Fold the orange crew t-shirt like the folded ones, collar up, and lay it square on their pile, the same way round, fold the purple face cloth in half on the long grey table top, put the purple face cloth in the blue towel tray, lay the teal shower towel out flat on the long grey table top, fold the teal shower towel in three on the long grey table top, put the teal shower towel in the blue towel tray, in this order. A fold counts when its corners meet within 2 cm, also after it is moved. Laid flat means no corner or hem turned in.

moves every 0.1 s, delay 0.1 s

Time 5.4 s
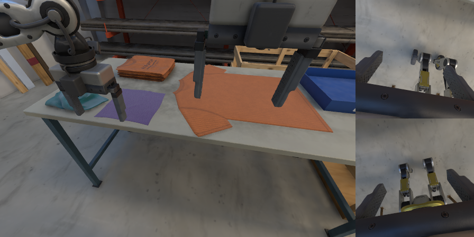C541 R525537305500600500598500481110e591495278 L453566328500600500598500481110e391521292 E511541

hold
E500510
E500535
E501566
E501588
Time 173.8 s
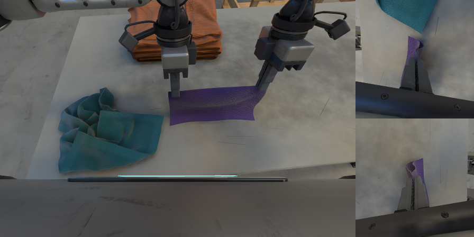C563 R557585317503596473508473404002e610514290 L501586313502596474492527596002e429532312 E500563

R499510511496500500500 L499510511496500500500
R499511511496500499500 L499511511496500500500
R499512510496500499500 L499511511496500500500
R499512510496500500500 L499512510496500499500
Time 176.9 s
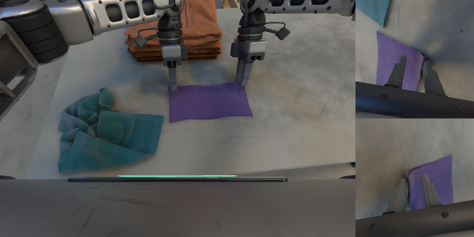C563 R555603335505587450507450414030e590528307 L499603331504587451493550587030e441544313 E500563

hold
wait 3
R500498506503500500506 L500498505502500500506
R500496511505500500500 L499496511505500500500
R499494512507500501500 L499494512507500500500
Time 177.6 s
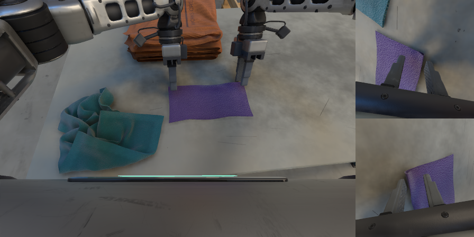C563 R555602337505588453507453412036e590527307 L499602333504589454493547588036e441542313 E500563

R499493510509500501500 L499493510509500500500
R500492507511500501500 L500491507510500501500
R500491504511500501500 L500491504510500501500
R500491502510500501500e513486491 L500492502511500501500
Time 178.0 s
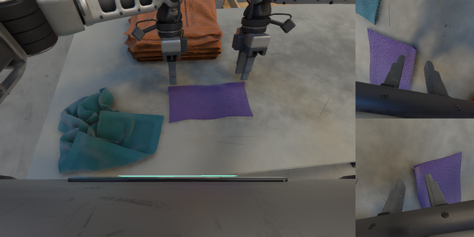C563 R555598341503595468507467406036e594523304 L499598336503594467493533594036e438538313 E500563

R499492501510500501500 L499493502511500501500
R500494501508500501500 L500493501508500501500
R500496500505500501500 L500495500505500501500
R500498500503500500500
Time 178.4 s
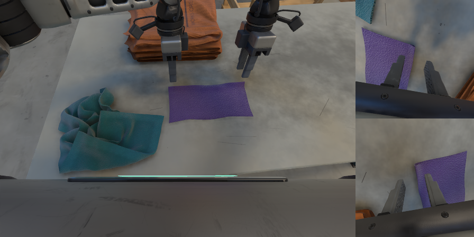C563 R555596341502598479508479403036e599519301 L498596337502598479493521598036e435535313 E500563

hold
hold
R500500500
hold
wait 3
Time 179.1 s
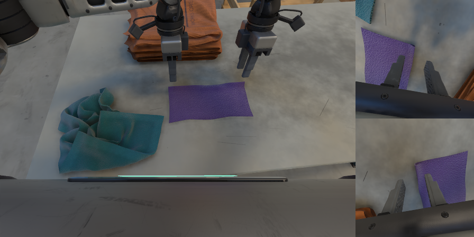C563 R555596341502598480508480402036e599519301 L498596337502598480493520598036e435535313 E500563

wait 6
R501502496502500500500 L500501496503500500500
R501504492504500501500 L501503492505500500500
R501505489506500501500 L501506490506499501500
R501508489507500501500 L501508490507499501500e494496499
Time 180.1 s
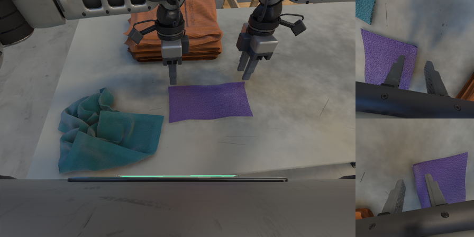C563 R555597338502599486508486401036e603518298 L499597334501599486492514599036e432535313 E500563

R501510493507500501500 L501509493508500501500
R500510496506500501500 L500510496507500500500
R500512498 L500512499
R500513500501500500500 L500513500501500500500
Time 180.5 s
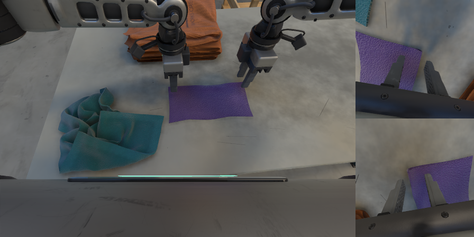C563 R555602336500600494508494400036e606520296 L499602332501600495492505600036e431535312 E500563

R500511500 L500512500
R500508500 L500508500
R500504500 L500504500
hold
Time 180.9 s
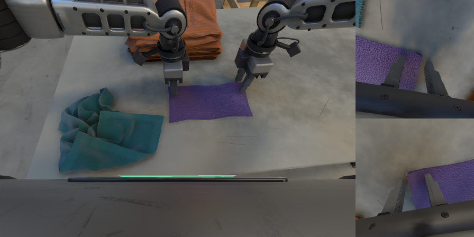C563 R555606336501600495508495400036e606522296 L499606332501600496492504600036e431537312 E500563

hold
R500500500
hold
R500503500 L500503500
R500506500 L500506500
R500505500 L500505499
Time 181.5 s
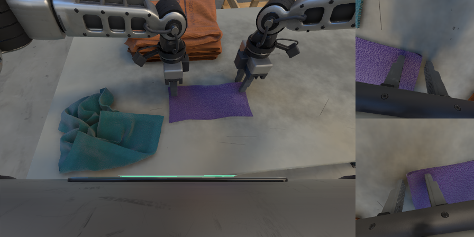C563 R555607336501600495508495400036e605522297 L499607332501600496492505600036e431537312 E500563

R500503500 L500503500
L500503500
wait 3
L500502500
hold
hold
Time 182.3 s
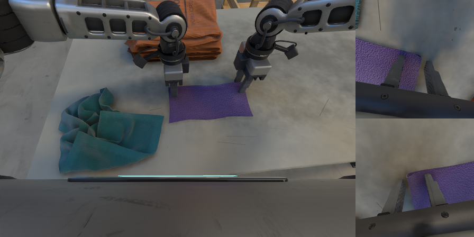C563 R555607336501600495508495400036e605522297 L499607332501600495492505600036e431538312 E500563

R500502500500500500491 L500502500500500500491
hold
R500502500500500500491 L500502500500500500491
L500502501500500500491
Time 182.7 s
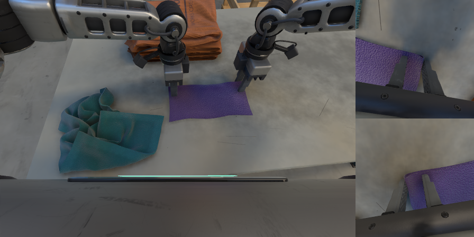C563 R555607336501600495508495400019e605522297 L499607332501600495492505600023e431538312 E500563

R500502499500500500491 L500502501500500500491
L500502500500500500491
R501503499500500501495 L500502500500500500494
L500502500500500500495
